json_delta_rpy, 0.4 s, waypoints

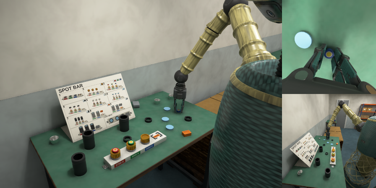R 528 -565 827, 0 -1 -100, -94 -33 0, 27. Base. Camera 111 634 1496, 47 -78 -41, -86 -51 0

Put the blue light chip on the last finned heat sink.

{"arm": {"position": {"x": 3.1, "y": 47.3, "z": 47.0}, "rotation": {"roll": 0.3, "pitch": 0.2, "yaw": 13.1}, "grip": 0.19}}
